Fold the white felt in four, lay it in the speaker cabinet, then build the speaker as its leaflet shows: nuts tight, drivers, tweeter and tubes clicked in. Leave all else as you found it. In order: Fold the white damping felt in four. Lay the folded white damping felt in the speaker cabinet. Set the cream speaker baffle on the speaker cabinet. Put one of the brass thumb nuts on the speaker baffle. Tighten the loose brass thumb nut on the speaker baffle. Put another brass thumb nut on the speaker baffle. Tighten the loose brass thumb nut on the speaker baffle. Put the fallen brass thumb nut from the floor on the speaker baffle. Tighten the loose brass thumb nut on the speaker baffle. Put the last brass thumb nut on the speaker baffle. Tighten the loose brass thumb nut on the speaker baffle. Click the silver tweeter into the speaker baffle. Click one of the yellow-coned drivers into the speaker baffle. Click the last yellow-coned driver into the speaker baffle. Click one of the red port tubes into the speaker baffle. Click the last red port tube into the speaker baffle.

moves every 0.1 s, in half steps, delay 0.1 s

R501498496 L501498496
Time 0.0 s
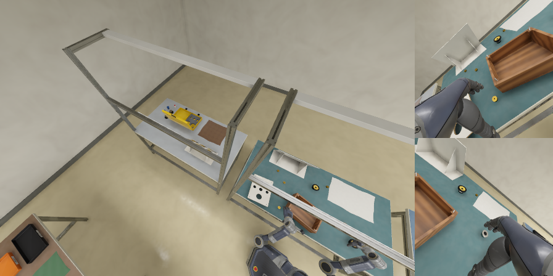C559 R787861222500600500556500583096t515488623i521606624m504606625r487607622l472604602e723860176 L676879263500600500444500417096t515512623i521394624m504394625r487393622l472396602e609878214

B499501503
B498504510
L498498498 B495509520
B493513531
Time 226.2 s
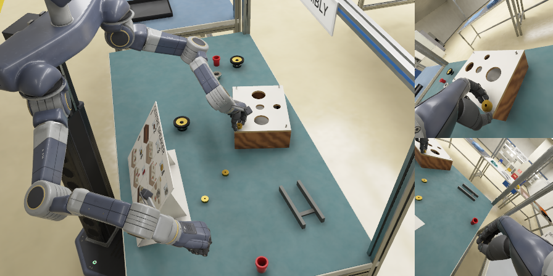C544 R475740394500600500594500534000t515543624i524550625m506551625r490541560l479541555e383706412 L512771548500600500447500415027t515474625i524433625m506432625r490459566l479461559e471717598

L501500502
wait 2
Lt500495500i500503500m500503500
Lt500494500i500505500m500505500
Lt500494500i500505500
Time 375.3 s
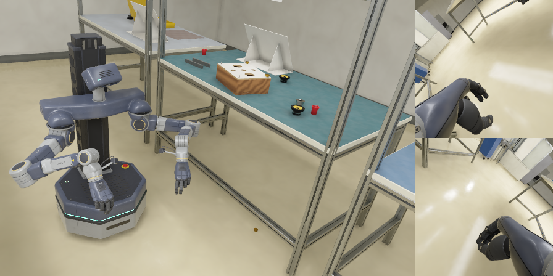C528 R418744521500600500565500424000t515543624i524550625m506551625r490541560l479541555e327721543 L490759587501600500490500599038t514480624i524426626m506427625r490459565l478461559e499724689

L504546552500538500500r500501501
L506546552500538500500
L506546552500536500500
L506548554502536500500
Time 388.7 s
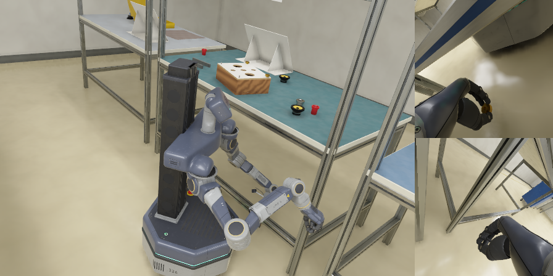C528 R634744515500600500598500479000t515543624i524550625m506551625r490541560l479541555e549722477 L620862650499600499539502592017t515474625i524444625m506439625r490457556l478458551e574768686

L519442517
L514432512502500500500e498472531
L509422506e495468536
L503414504e488468535
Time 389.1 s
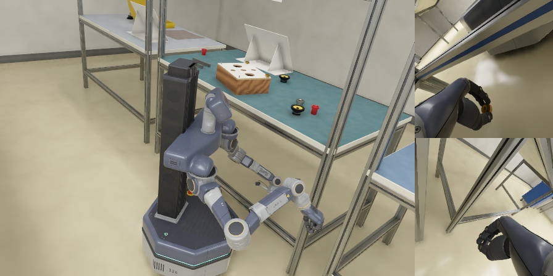C528 R634744515500600500598500479000t515543624i524550625m506551625r490541560l479541555e549722477 L624849653500600500539500592017t515474625i524444625m506439625r490457556l478458551e573763692

L502410502t502482495i498508497m500509496e488470531
L502410500e491470528
L500410500t503480495i498509497m500510496e493468528
L500410500t502478494i497510497e497466525
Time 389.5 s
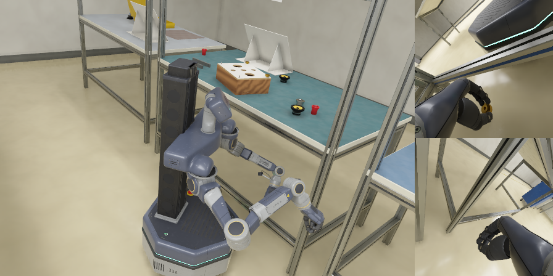C528 R634744515500600500598500479000t515543624i524550625m506551625r490541560l479541555e549722477 L625830654500600500539500592017t515474625i524444625m506440625r490457556l478458551e570756699

L500410500t502480495e498466523
L500414500t501483496i498509497m499508497e500468520
L500420500t501483495e503470516
L500436502e504476511
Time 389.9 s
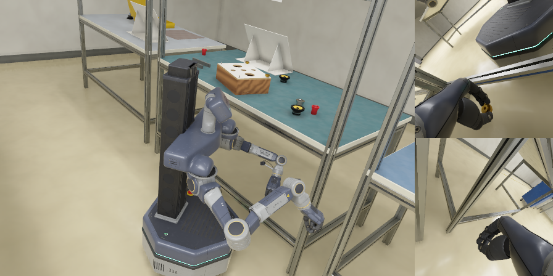C528 R634744515500600500598500479000t515543624i524550625m506551625r490541560l479541555e549722477 L625810654500600500539500592017t516474625i523443626m506440625r490457556l478458551e569749705

L500456502m500508496e503482507
L500478500
hold
hold
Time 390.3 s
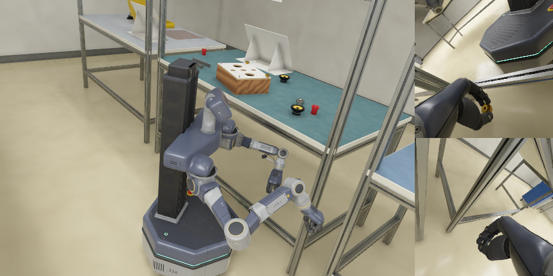C528 R634744515500600500598500479000t515543624i524550625m506551625r490541560l479541555e549722477 L625800654500600500539500592017t516474625i524444626m506440625r490457556l478458551e570745707

hold
hold
B498499500
B493494501
B485488502
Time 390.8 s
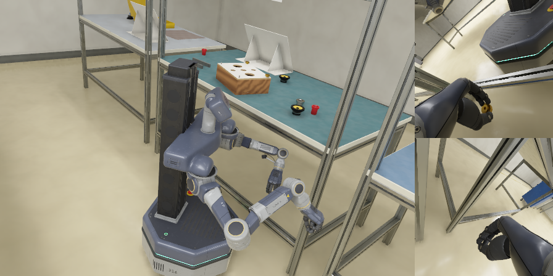C528 R634744515500600500598500479000t515543624i524550625m506551625r490541560l479541555e549722477 L625801654500600500539500592017t516474625i524444626m506440625r490457556l478458551e570745707

B476482502
L498496498 B468477503
B462472504
B457467504
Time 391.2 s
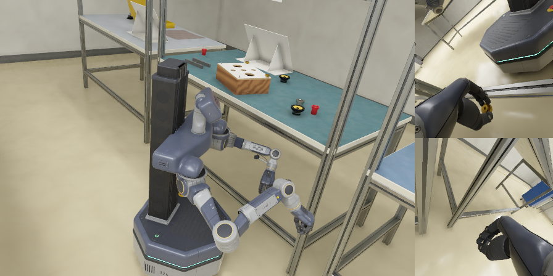C528 R621744512500600500598500480000t515543624i524550625m506551625r490541560l479541555e539722473 L611801650500600500538500593017t516474625i524444626m506440625r490457556l478458551e557745703

B453464504
B449462505
B447460506
B446459506
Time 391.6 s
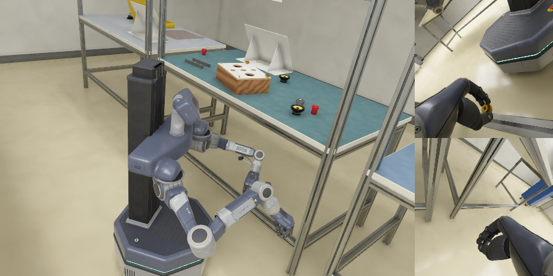C528 R597744504500600500598500481000t515543624i524550625m506551625r490541560l479541555e516722465 L585801643500600500537500593017t516474625i524444626m506440625r490457556l478458551e532745695

B447460505
L500498500 B448461505
B451463505
B456466504
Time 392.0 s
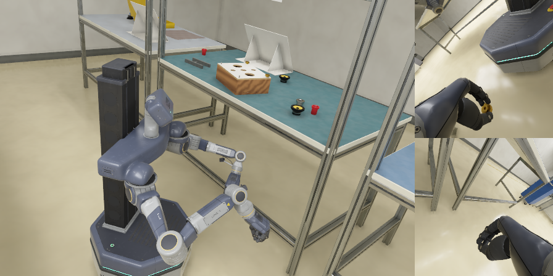C528 R571744496500600500599500483000t515543624i524550625m506551625r490541560l479541555e491722455 L557800634500600500535500594017t516474625i524444626m506440625r490457556l478458551e503745686

B461471504
B467476503
B474481503
B482486502
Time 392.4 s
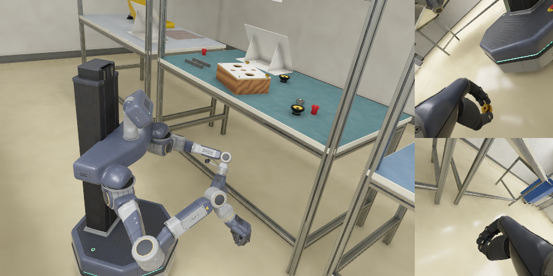C528 R553744490500600500599500484000t515543624i524550625m506551625r490541560l479541555e472722448 L538800628500600500534500594017t516474625i524444626m506440625r490457556l478458551e481745678

B490492501
Lt500483495i498509496m500508497
hold
hold
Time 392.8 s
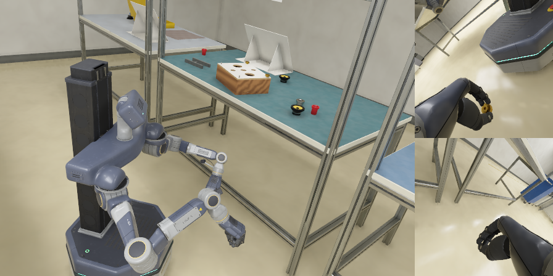C528 R549744488500600500599500484000t515543624i524550625m506551625r490541560l479541555e466722445 L533800626500600500534500594017t516474625i524444625m506440625r490457556l478458551e475745676

hold
hold
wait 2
R498496500 L500494500
R498488500e500490500 L500488500e502490500
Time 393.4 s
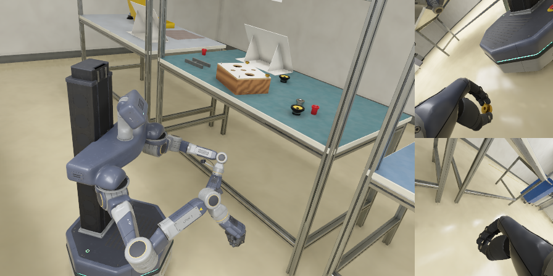C528 R549744488500600500599500484000t515543624i524550625m506551625r490541560l479541555e467722445 L533800626500600500534500594017t515474625i524444625m506440625r490457556l478458551e475745676

R500480500e500480500 L498480500e502480500
R500474500e500474500 L498474500e500472500
R498468498e500468500 L500466498e502468498
R498458498e500462500 L500458498t502482496e502462498
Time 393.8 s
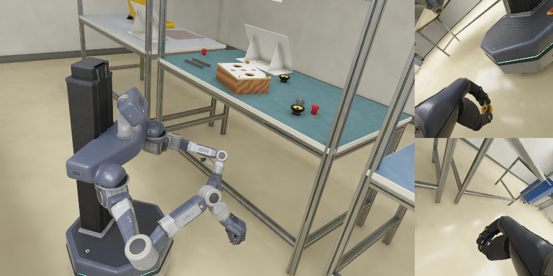C528 R549740488500600500599500484000t515543624i524550625m506551625r490541560l479541555e467718445 L533797626500600500534500594017t515474625i524444625m506440625r490457556l478458551e475741676

R498452500e502456502 L498452500e502456500
R500448500e504454501 L498448500e500454502
R500450500e502456502 L500450500e502456502
R498456500e502460500 L500456500e502460500
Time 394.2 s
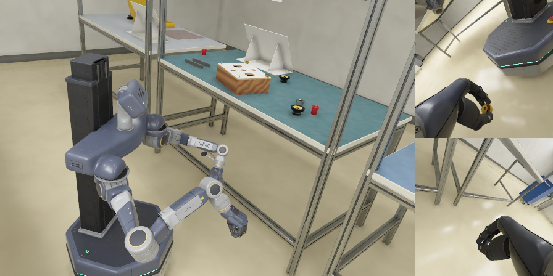C528 R549730488500600500599500484000t515543624i524550625m506551625r490541560l479541555e467708446 L533786626500600500534500594017t515474625i524444625m506440625r490457556l478458551e475732676

R498460500e500462500 L500458500e502460500
R498458498e500460500 L500458500e502460500
R498460498e500462500 L498460498e502462500
R498462500e500464500 L498462498e502464500
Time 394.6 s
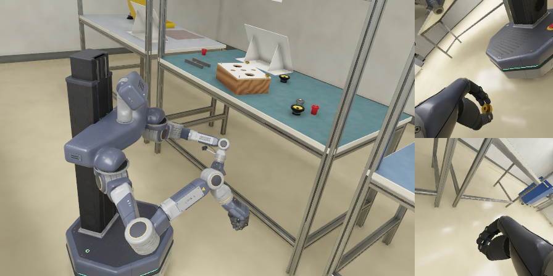C528 R549721488500600500599500484000t515543624i524550625m506551625r490541560l479541555e467699446 L533777626500600500534500594017t515474625i524444625m506440625r490457556l478458551e475723676

R498464500e500464500 L500464500e502464500
R498464500e500464502 L500462500e502464500
R500462498e500464502 L498462500e502464500
R500464500e500466502 L498464500e500464498
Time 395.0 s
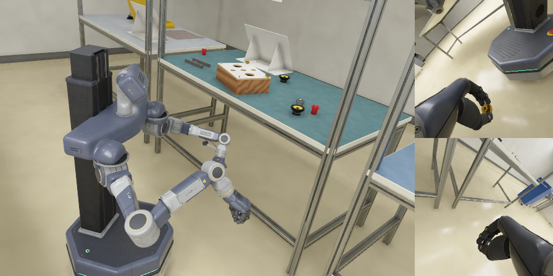C528 R549713488500600500599500484000t515543624i524550625m506551625r490541560l479541555e467691446 L533769626500600500534500594017t515474625i524444625m506440625r490457556l478458551e475715676

R498460500e500462500 L498460500e502460498
R498456500e500458500 L500456498e502456500
R498456498e500458500 L500456498e502458500
R498456498e500458500 L498456500e502458500
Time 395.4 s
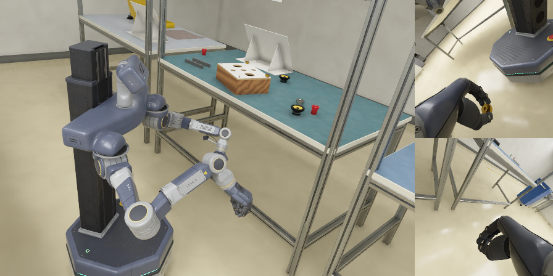C528 R549704488500600500599500484000t515543624i524550625m506551625r490541560l479541555e467682446 L533760626500600500534500594017t515474625i524444625m506440625r490457556l478458551e475706676

R498458500e500458500 L498458500e502458500
R498456500e502458502 L498456500e502458500
R498460500e500460502 L500458500e502460500
R500458498e500460500 L500456500e502460500
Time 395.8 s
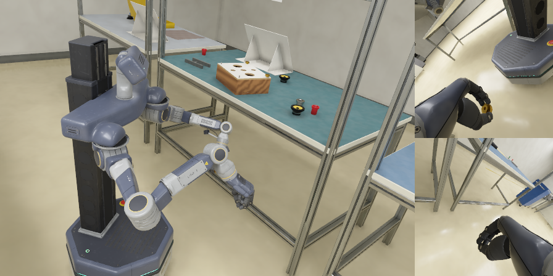C528 R549695488500600500599500484000t515543624i524550625m506551625r490541560l479541555e467673446 L533751626500600500534500594017t515474625i524444625m506440625r490457556l478458551e475697676

R498460498e500462500 L500460498t503482495m499509496e502460500
R498460500e500462502 L498460498e502460500
R498460500e500462502 L498458500e502460500
R498460500e500460500 L498458500e502460500
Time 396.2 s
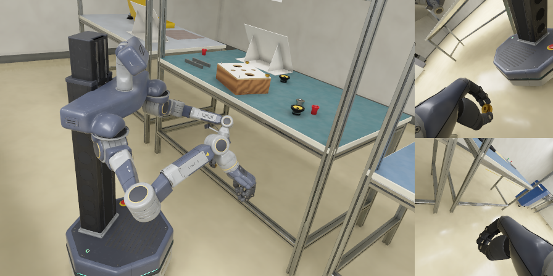C528 R549686488500600500599500484000t515543624i524550625m506551625r490541560l479541555e467664446 L533743626500600500534500594017t517474625i524444625m506440625r490457556l478458551e475688676

R498458498e500460500 L498458500e502460500
R498456498e502460502 L498458500e502460500
R498458500e502460502 L500458500e502462500
R498462500e502462502 L500462498e502464500
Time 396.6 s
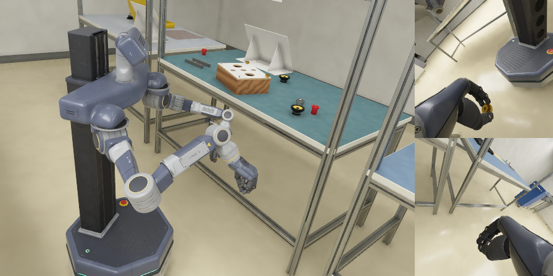C528 R549677488500600500599500484000t515543624i524550625m506551625r490541560l479541555e467656446 L533734626500600500534500594017t517474625i524444625m506440625r490457556l478458551e475679676

R500466500e500466500 L498464498t500482496e502464498
R500464498e500464500 L498462500e502460498
R498464498e498462500 L498464500e502460498
R496470499e498466500 L498470498e502464498
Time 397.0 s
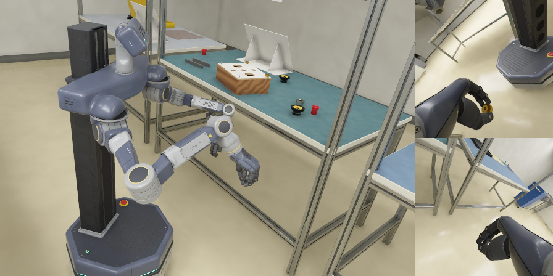C528 R549669488500600500599500484000t515543624i524550625m506551625r490541560l479541555e467647446 L533725626500600500534500594017t517474625i524444625m506440625r490457556l478458551e475671676

R498478500e500476500 L500478498e502474500
R498486500e502486500 L500484500e502486500
R498492500 Le502494500
hold
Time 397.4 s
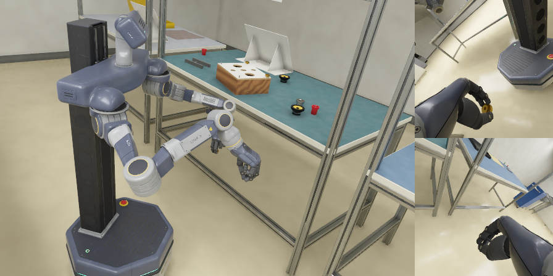C528 R549664488500600500599500484000t515543624i524550625m506551625r490541560l479541555e467642445 L533721626500600500534500594017t517474625i524444625m506440625r490457556l478458551e475665676

hold
Lt499482495m500508497
hold
hold
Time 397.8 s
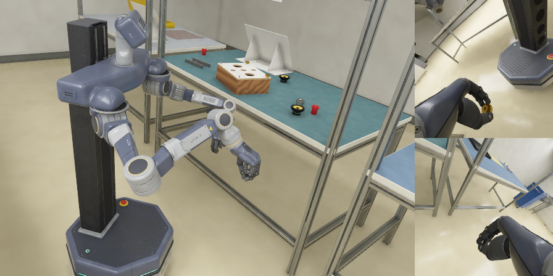C528 R549664488500600500599500484000t515543624i524550625m506551625r490541560l479541555e467642445 L533721626500600500534500594017t516474625i524444625m506440625r490457556l478458551e475665676

R500494498 L498494500
R500488498e502490502 L498488500e502490500
R498480500e500482500 L498478500e502480500
R496472501e500474500 L498472498e502472500
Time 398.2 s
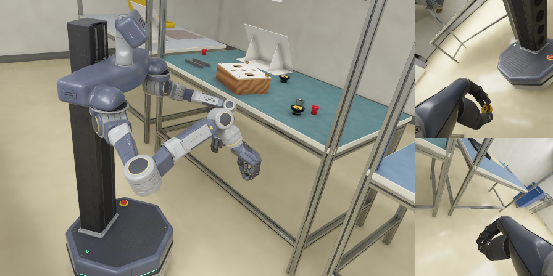C528 R549663488500600500599500484000t515543624i524550625m506551625r490541560l479541555e467641445 L533720626500600500534500594017t515474625i524444625m506440626r490457556l478458551e475664676

R498466498e500468500 L498466498e502466500
R498458498e502462502 L498458500e502462500
R498452500e502458502 L500452500e502460500
R498450500e504454501 L500448500e502458500
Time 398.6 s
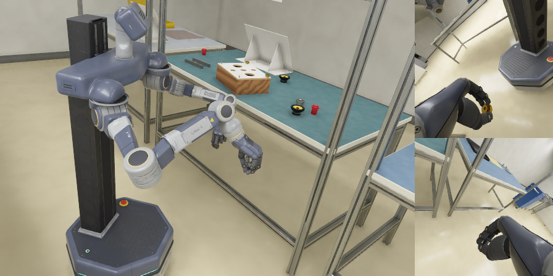C528 R549656488500600500599500484000t515543624i524550625m506551625r490541560l479541555e467634445 L533712626500600500534500594017t515474625i524444625m506440626r490457556l478458551e475657676

R498452498e502456502 L498450498e502456500
R498454498e502456502 L498454498e502456500
R498456500e500458500 L498458498e502458500
R498458500e502460500 L498458500e502458500
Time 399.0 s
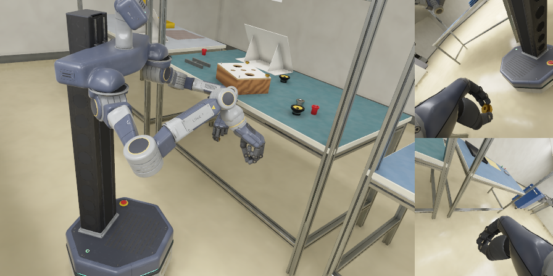C528 R549645488500600500599500484000t515543624i524550625m506551625r490541560l479541555e467624446 L533702626500600500534500594017t515474625i524444625m506440626r490457556l478458551e475647676

R498458500e500460500 L498456500t502482495m500509496e502458500
R498456500e500458500 L498456500e502458500
R498458498e500460500 L498458498e504460499
R498462498e500462500 L498460498e504462499
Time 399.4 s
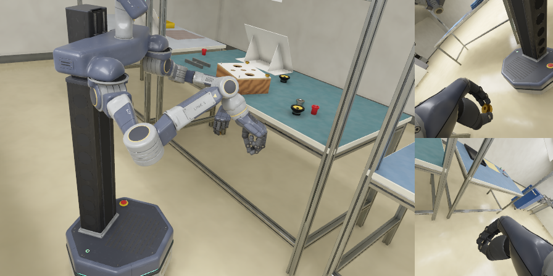C528 R549636488500600500599500484000t515543624i524550625m506551625r490541560l479541555e467614446 L533692626500600500534500594017t516474625i524444625m506440626r490457556l478458551e475638676

R498462498e500464500 L500462498e504462499
R498460500e502464502 L500460500e504462499
R496464501e500466502 L498464500e502464498
R496460499e500460500 L498460500e502460498
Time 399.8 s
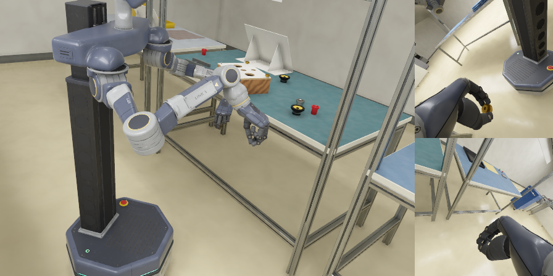C528 R549627488500600500599500484000t515543624i524550625m506551625r490541560l479541555e467606446 L533684626500600500534500594017t516474625i524444625m506440625r490457556l478458551e475630676

R498456498e500456500 L498454498e502456500
R498456498e502458502 L498456498e502456500
R498456500e502458502 L498456500e502458500
R498458500e502458500 L498458500e502460500
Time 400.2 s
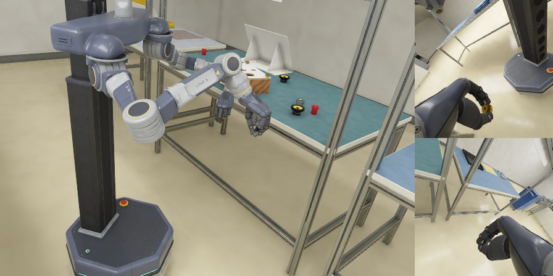C528 R549619488500600500599500484000t515543624i524550625m506551625r490541560l479541555e467597446 L533675626500600500534500594017t516474625i524444625m506440625r490457556l478458551e475621676

R498460500e500462500 L498460500e502462500
R498460498e500462502 L498458498e502460500
R498458498e502460502 L498456498e502458500
R498456498e502458500 L498456498e504458499
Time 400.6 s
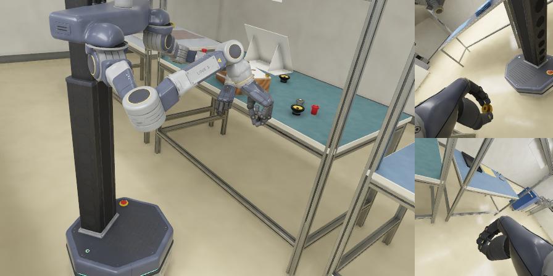C528 R549610488500600500599500484000t515543624i524550625m506551625r490541560l479541555e467588446 L533666626500600500534500594017t516474625i524444625m506440625r490457556l478458551e475612676

R496458501e502460500 L498458500e504460499
R496462501e500464500 L498462500e502462500
R498464498e500464500 L498464500e502462498
R498460498e500460500 L498458498e502460498
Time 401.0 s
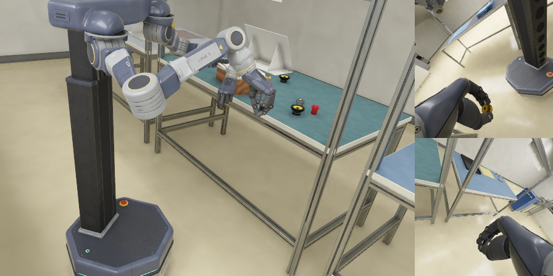C528 R549601488500600500599500484000t515543624i524550625m506551625r490541560l479541555e467580446 L533658626500600500534500594017t516474625i524444625m506440625r490457556l478458551e475603676

R498454498e502456502 L498452498e504456499
R498456498e502458502 L498456498e504458499
R498456500e502458502 L498458500e504458499
R498460500e500460500 L498462500e502460500
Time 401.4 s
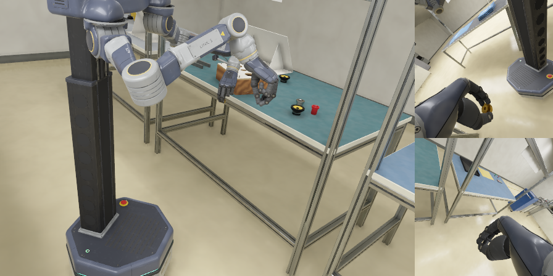C528 R549592488500600500599500484000t515543624i524550625m506551625r490541560l479541555e467570446 L533648626500600500534500594017t516474625i524444625m506440625r490457556l478458551e475594676

R496466499e500464500 L498466500e502462498
R496476499e498472500 L498474498e502468498
R498484498e500482500 L498482498e504478497
R498492498 L498490498
